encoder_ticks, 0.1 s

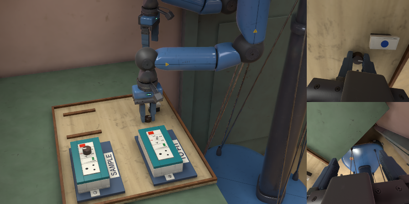R joints -29 14 95 0 -109 29, 461 -4 148, 0 0 -100, 0 -100 0, 94. L joints 23 -10 101 0 -91 -80, 350 330 27, 0 0 -100, -84 -54 0, 24. Torso joints 741. Base. Camera -25 1311 775, 28 -79 -55, -94 -34 0
1718,2207,3133,2048,804,2378,94,2308,1936,3197,2048,1011,1136,24,741,0,0,2048

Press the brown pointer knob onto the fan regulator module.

1718,2207,3132,2048,805,2378,94,2308,1936,3197,2048,1011,1136,1,741,0,0,2048
